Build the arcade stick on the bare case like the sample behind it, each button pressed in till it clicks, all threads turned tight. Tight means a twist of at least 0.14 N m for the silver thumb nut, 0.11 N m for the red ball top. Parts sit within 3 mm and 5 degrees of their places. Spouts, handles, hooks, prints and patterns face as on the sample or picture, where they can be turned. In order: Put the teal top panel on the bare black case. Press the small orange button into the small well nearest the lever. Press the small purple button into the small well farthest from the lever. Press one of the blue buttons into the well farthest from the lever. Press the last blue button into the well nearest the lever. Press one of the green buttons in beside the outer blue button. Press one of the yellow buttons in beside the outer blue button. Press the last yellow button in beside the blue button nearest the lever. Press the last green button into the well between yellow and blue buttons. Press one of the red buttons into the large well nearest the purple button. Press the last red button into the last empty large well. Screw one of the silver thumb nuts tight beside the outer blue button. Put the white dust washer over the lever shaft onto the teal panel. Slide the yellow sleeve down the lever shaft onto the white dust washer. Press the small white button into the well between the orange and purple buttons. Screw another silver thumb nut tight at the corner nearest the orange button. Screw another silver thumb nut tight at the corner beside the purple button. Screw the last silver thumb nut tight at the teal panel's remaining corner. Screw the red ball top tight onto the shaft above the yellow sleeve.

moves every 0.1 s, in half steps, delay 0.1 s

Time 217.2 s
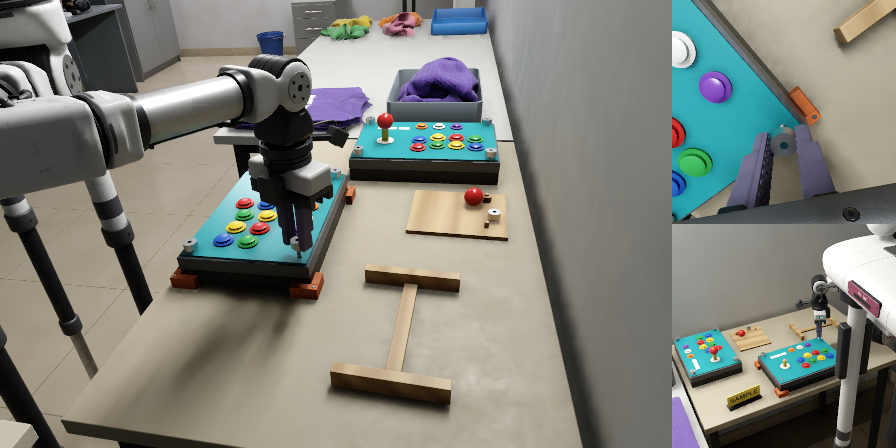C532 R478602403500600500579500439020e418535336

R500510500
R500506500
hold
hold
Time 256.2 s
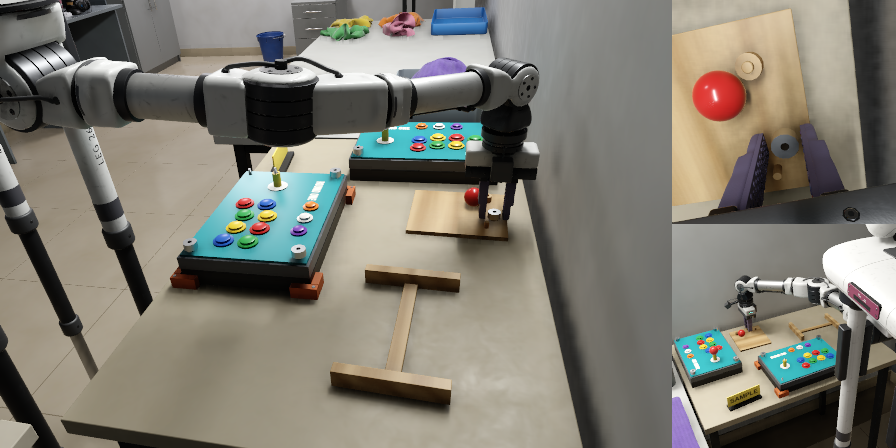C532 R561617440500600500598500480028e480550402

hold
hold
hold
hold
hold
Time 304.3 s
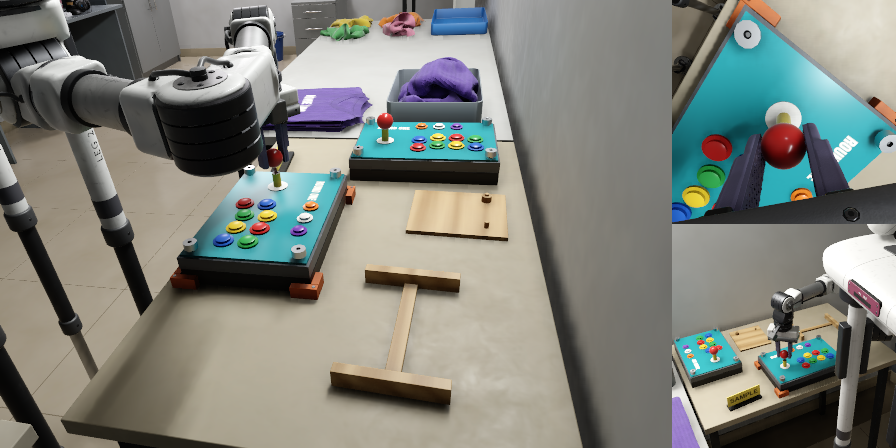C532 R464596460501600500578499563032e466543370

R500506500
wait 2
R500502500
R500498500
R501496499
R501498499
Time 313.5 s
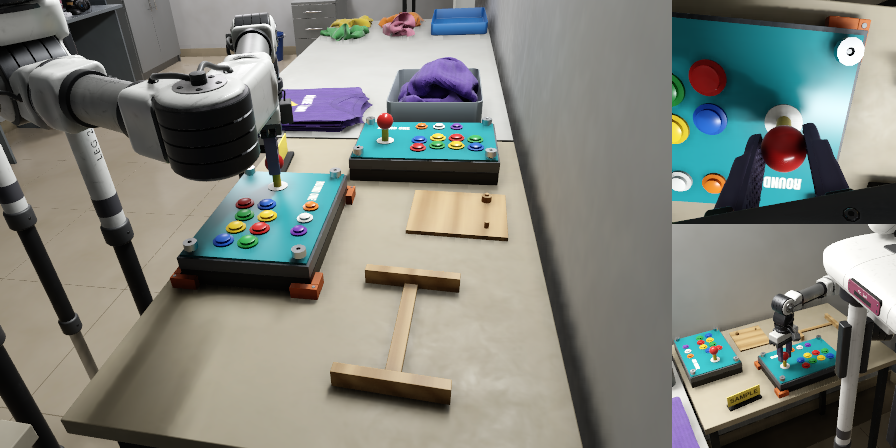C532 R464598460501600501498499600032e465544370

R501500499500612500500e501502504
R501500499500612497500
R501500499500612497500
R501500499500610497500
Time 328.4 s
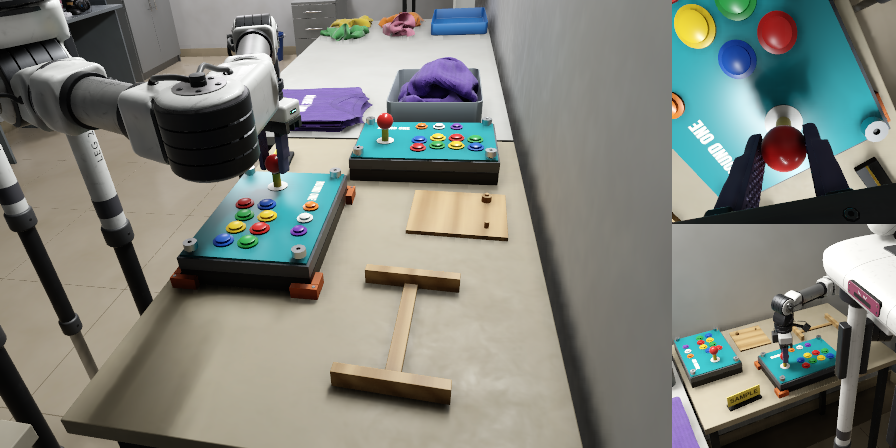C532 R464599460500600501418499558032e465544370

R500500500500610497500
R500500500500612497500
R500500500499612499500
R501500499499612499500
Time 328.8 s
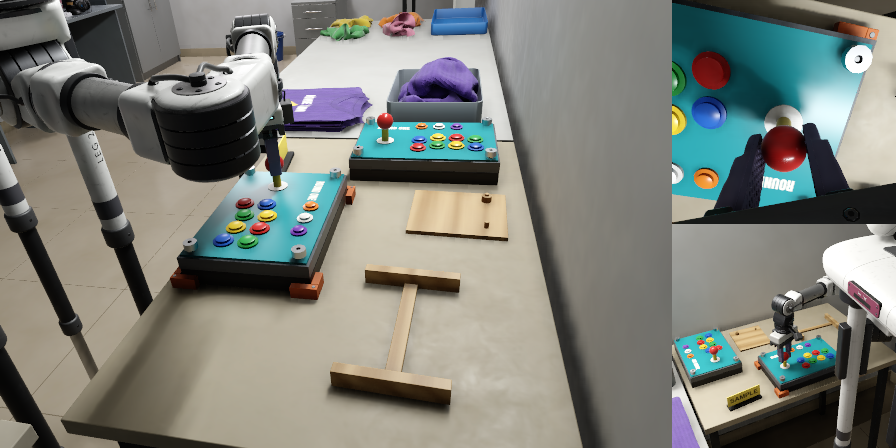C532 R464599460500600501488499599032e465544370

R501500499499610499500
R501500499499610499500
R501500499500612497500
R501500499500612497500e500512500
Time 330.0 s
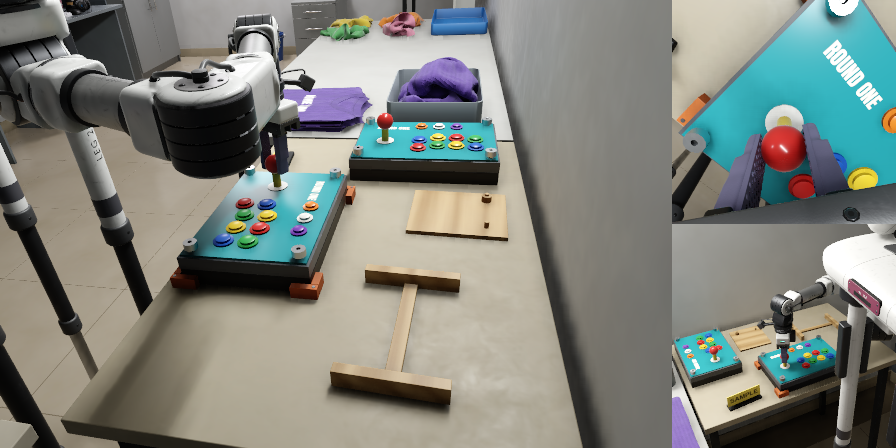C532 R464599460499600500569501427032e466543370

R499500499499612499500
R499500499499612499500
R499502499499610499500
R499502499499610499500e501504504
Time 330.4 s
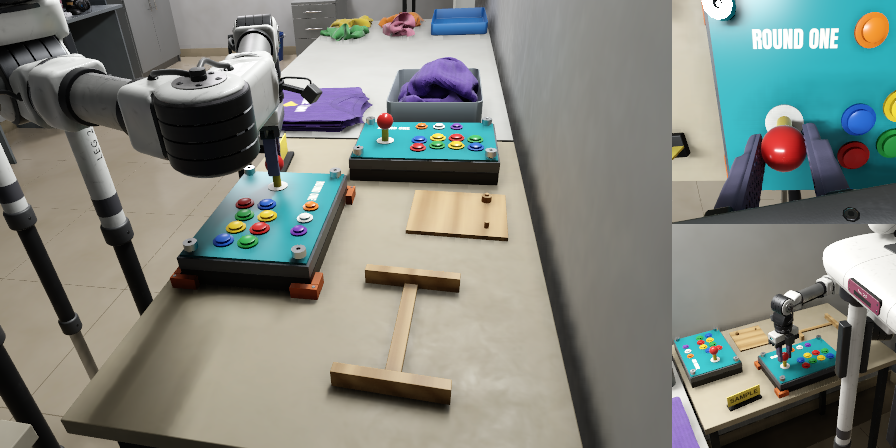C532 R464599460499600501492501400032e465543370

R499502499497612500500
R499502499497612500500
R499502499499610499500
R500502500500594500500
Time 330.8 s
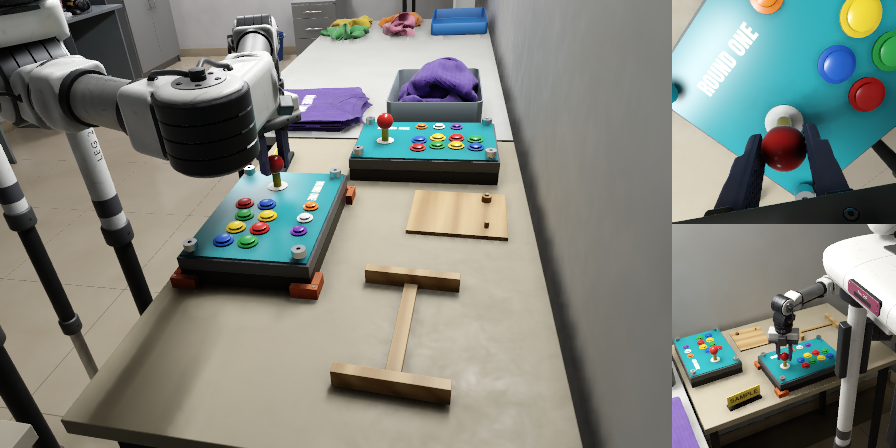C532 R464599460500600501421500439032e465543370

R500502500500552500500
hold
hold
R500502500500498500510
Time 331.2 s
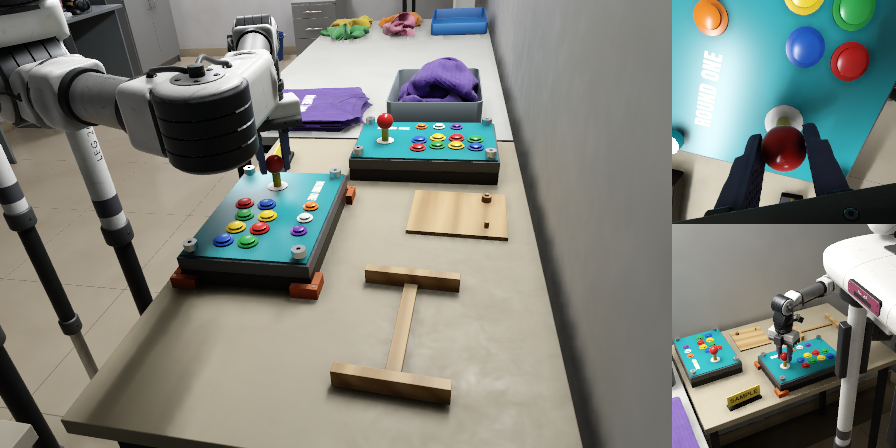C532 R464599460500600501405500468032e465542370

R500502500500498500509
hold
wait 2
R500500500500500500500
R500498500500498500500
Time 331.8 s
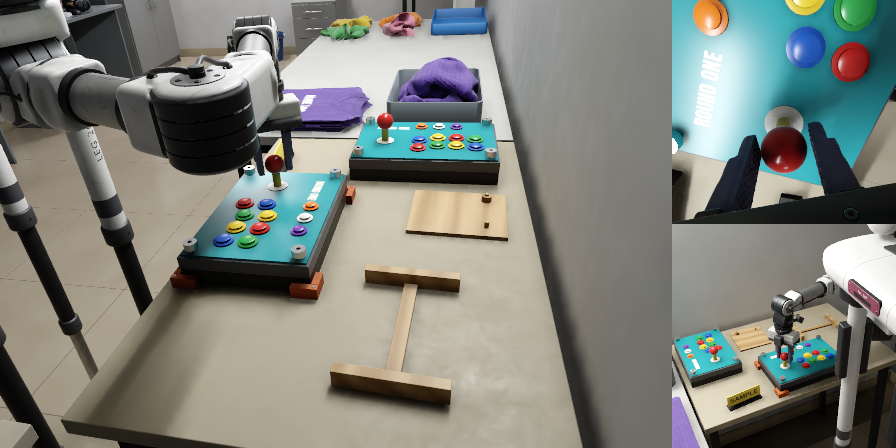C532 R464599460500600501405500467041e465542370

R500498500499462501500
R500498500499418501500e501506499
R500500500500394500500
R500500500500390500500
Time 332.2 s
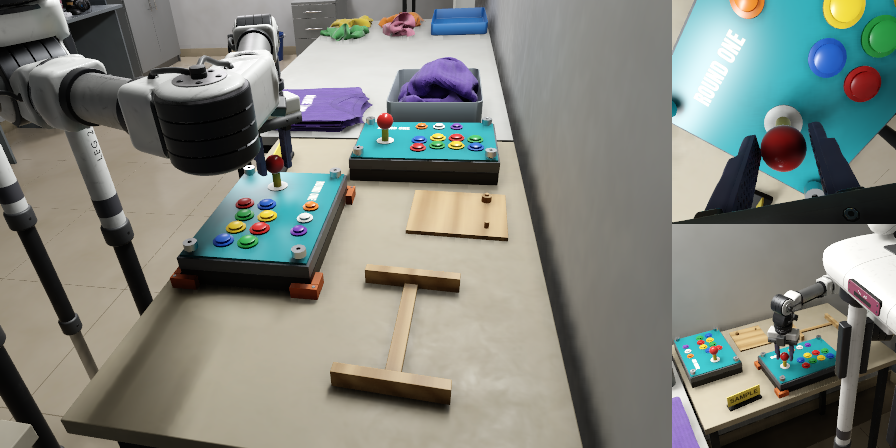C532 R464599460499600500426499433041e466543370

R500500500499390501500
R500500500500388503500e501506504
R500500500500388503500
R500500500500390500500
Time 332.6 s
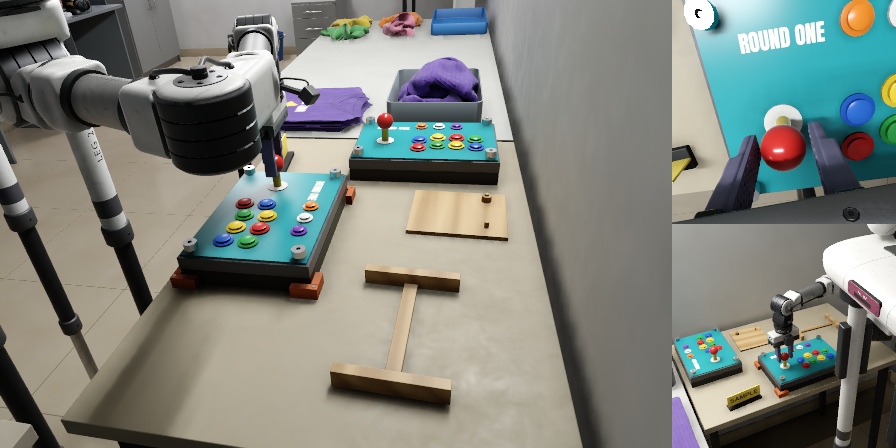C532 R464599460499600499500499400041e466543370

R500500500500390500500
R500500500500388500500
R500500500500388503500e500506500
R500500500500390503500
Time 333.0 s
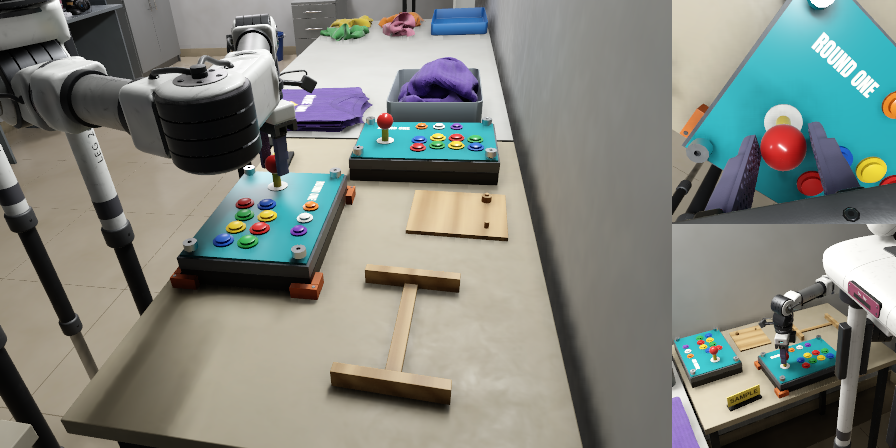C532 R464599460500600499574499433041e466543370

R500500500500390500500
R500500500500388500500
R500500500499388501500e500506497
R500500500499390501500
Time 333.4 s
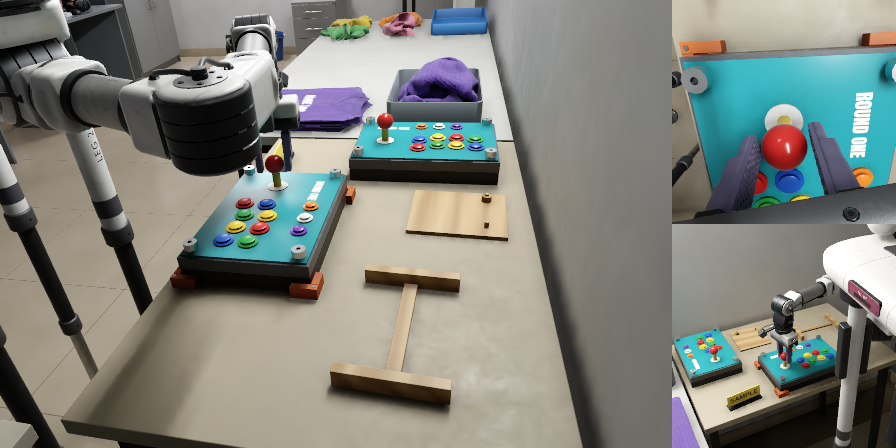C532 R464599460501600499600500510041e466543370

R500500500500390500500
R500500500501388501500
R500500500500388503500e499506499
R501500501499390501500
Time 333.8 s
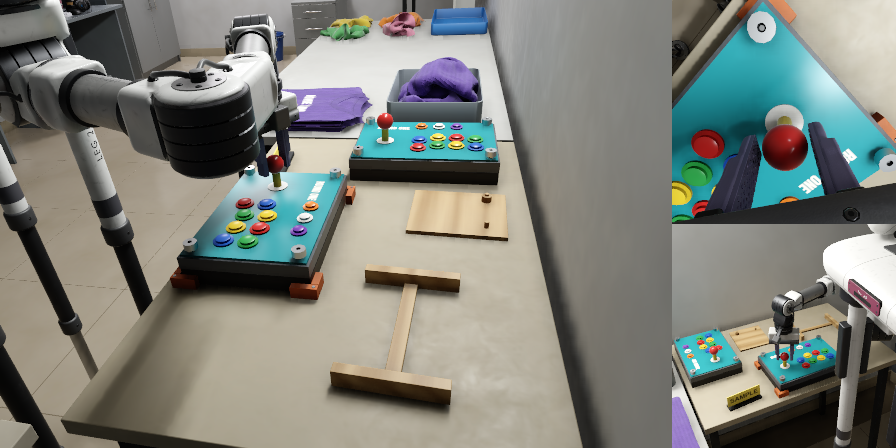C532 R464599460501600500560499580041e465543370

R501500501499390501500
R500500500500388500500
R499500499500388500500e497508497
R500500500499388501500
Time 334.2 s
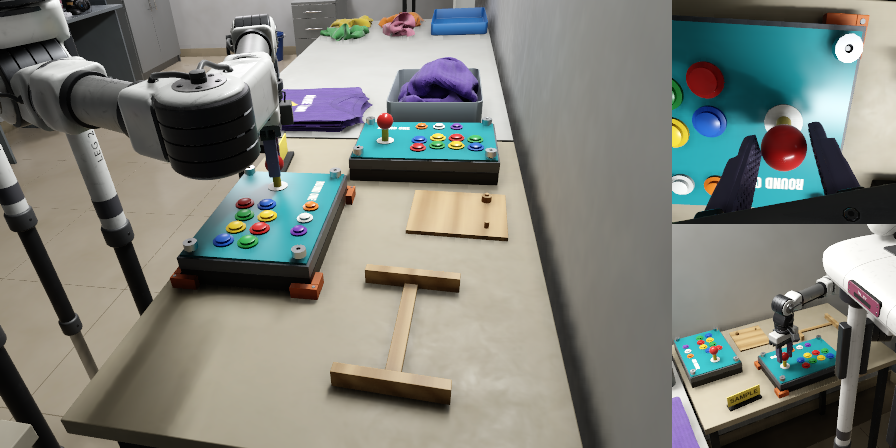C532 R464599460501600501481499598041e465544370

R500500500499390501500
R500500500499390501500
R500500500500388503500e500504500
R500500500500392503500
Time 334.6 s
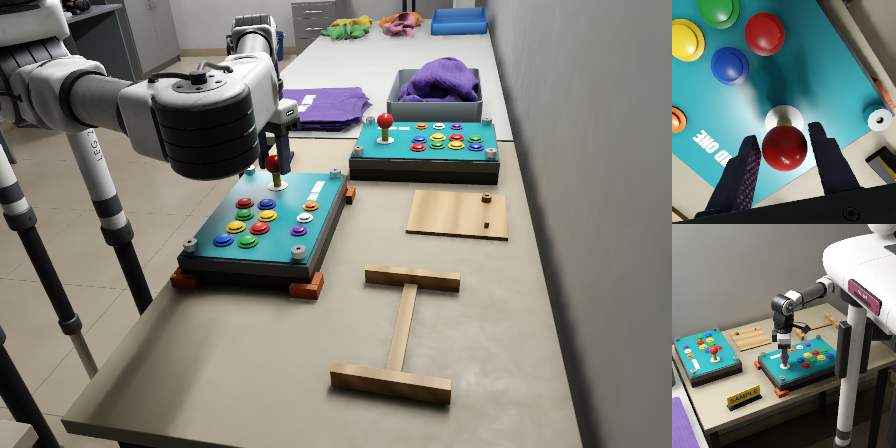C532 R464599460500600500414500552041e465544370

R500500500500426500500
R500500500
R499500501500494500500
R500500500500500500460
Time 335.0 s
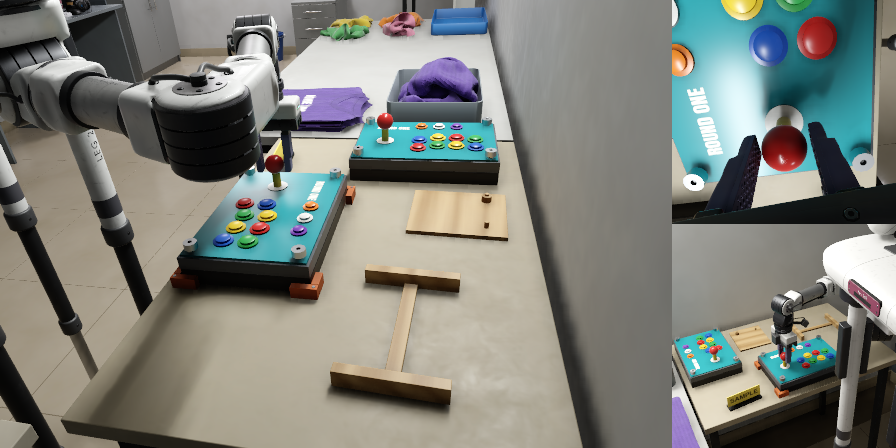C532 R464599460500600501401500511041e465544370

hold
hold
hold
hold
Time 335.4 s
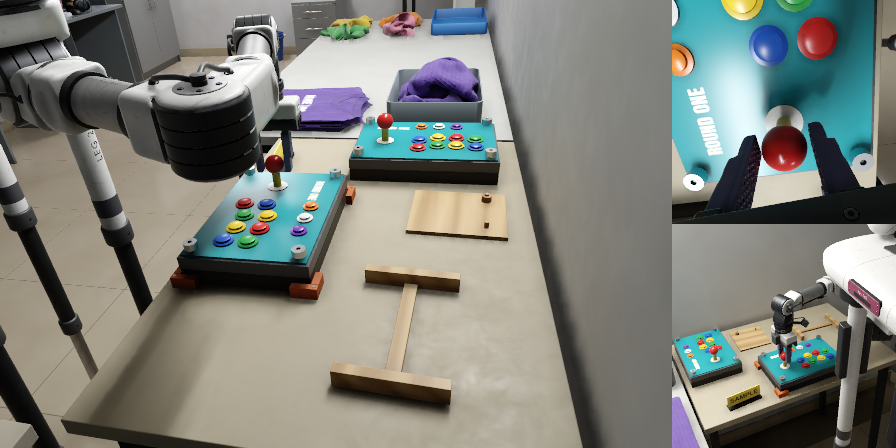C532 R464599460500600501401500511036e465544370

hold
R500500500500502500500
R500500500500534500500
R500500500500574500500
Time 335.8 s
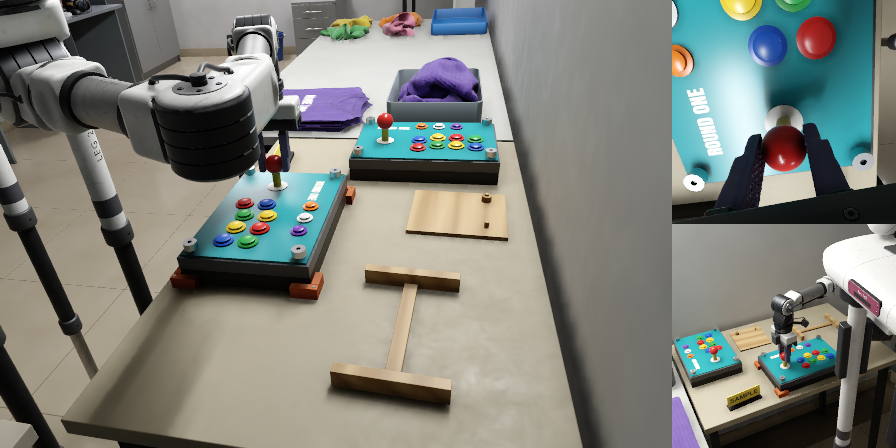C532 R464599460500600501401500514033e465544370

R500500500500596500500e500504500
R500500500501602499500
R500502500501602499500
R500502500500602497500
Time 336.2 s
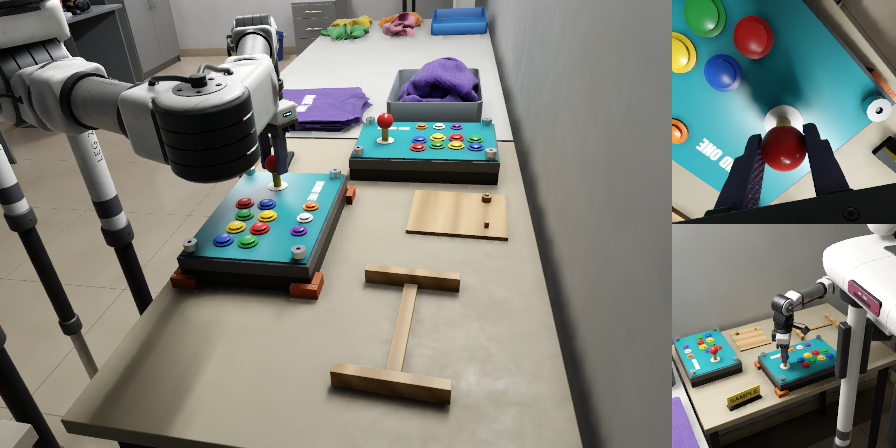C532 R464599460500600501434499575033e465544370

R500502500499602499500
R500502500500602500500e501504504
R501502499500602500500
R501502499499602499500
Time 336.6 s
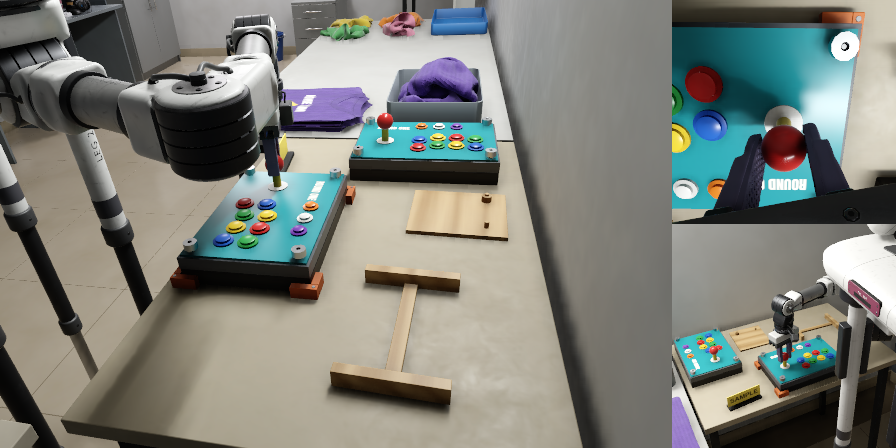C532 R464599460500600501505499600033e465544370

R501502499500602497500
R501502499500602497500e500504500
R501502499499602499500
R501502499500602500500
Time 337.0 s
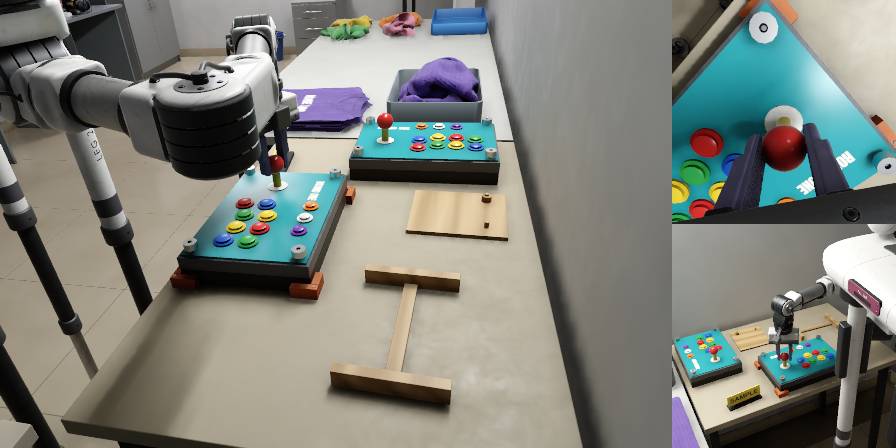C532 R464599460500600500573500569033e466544370

R501502499500602497500
R501502499500602497500
R500502497500600497500
R500502497500600497500
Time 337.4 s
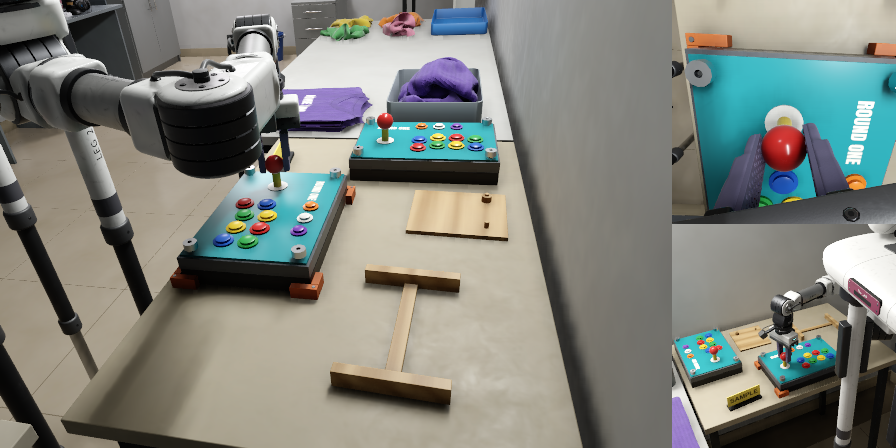C532 R464599460500600500600500499033e466544370

R500502497500586497500
R500502497500566497500
R499502499499556499500e501504501
R499502499499554499500
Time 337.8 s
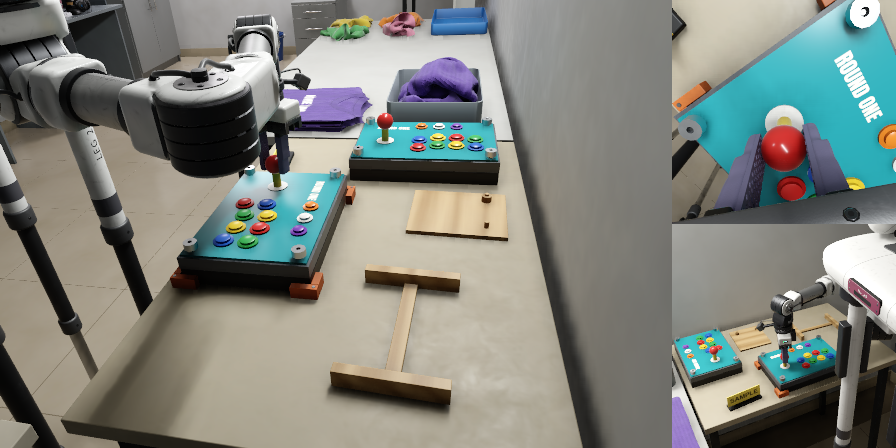C532 R464599460499600500583501444033e466543370

R499502499499552499500
R499502499499552499500
R499502499499552499500
R499502499499552499500
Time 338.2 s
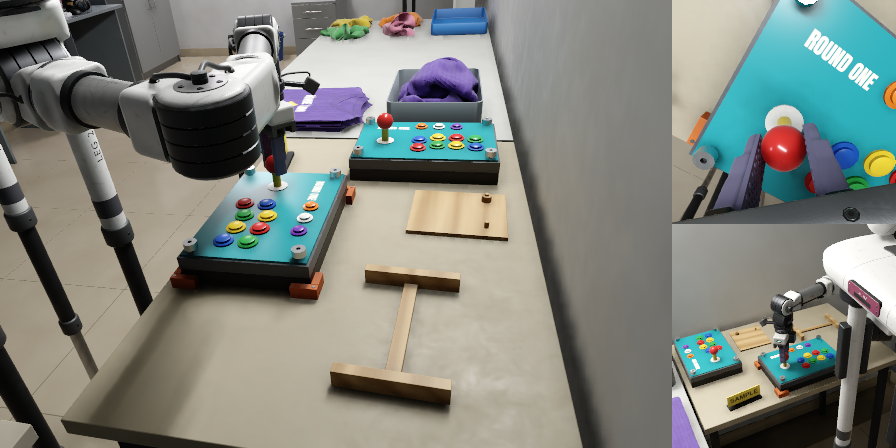C532 R464599460499600500554501416033e466544370

R499502499499542499500
R499502499499528499500
R500500500500492500500
hold
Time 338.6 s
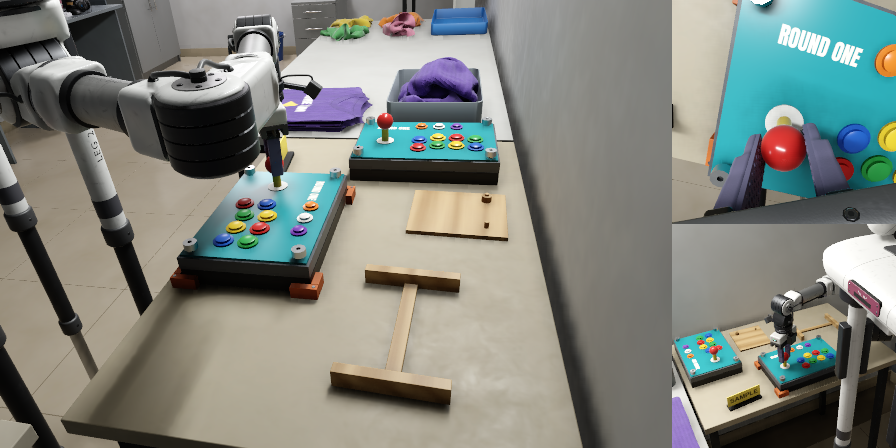C532 R464599460499600501532501405033e465543370

hold
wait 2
R500500500500498500510
R500500500500498500509
hold
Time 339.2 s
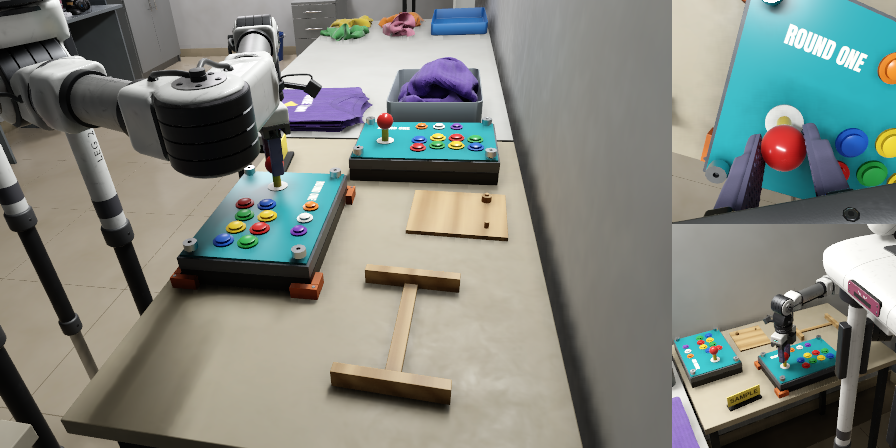C532 R464599460499600500538501408032e465543370

hold
R500494500
R500478500
R500458500
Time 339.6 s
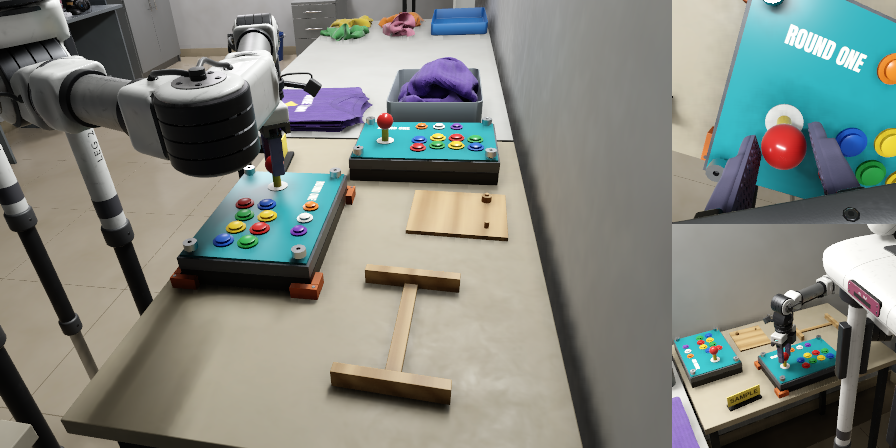C532 R464598460499600500539501408041e465543370

R499440501
R500430500
R500428500
R500434500e501472507
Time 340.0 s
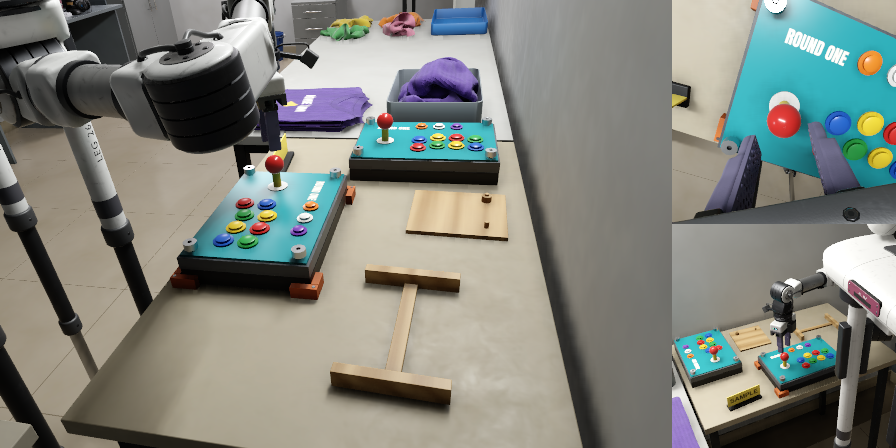C532 R464585460500600500539501408041e466536370

R500448500e500474506
R500464500e496464504
R500482500e494472500
Re497490500
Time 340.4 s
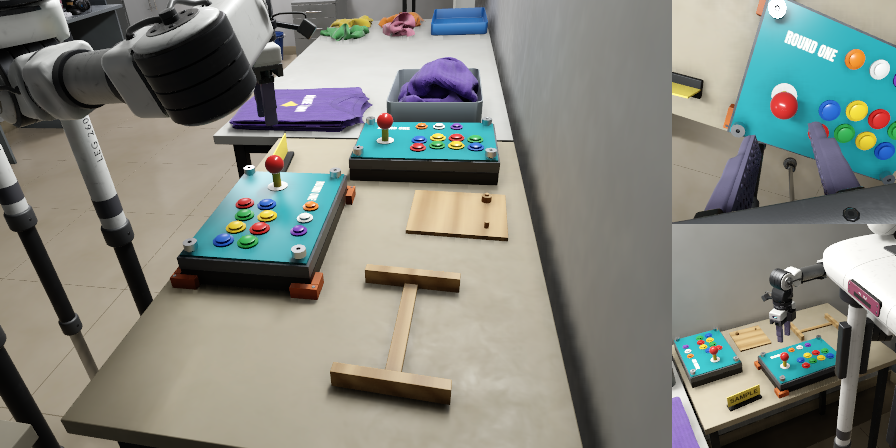C532 R464575460500600500539500408041e465529371

hold
hold
hold
R500500500
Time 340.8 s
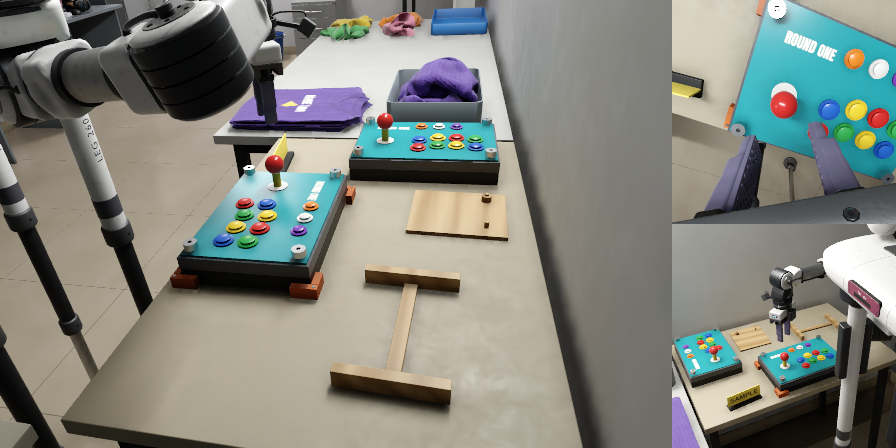C532 R464574460499600500539500408041e465528371

hold
hold
hold
hold
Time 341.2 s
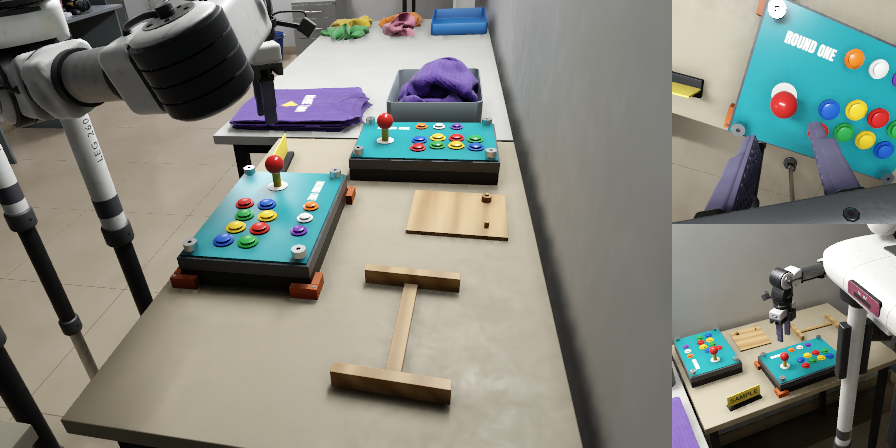C532 R464574460499600500539500408041e465528371

done
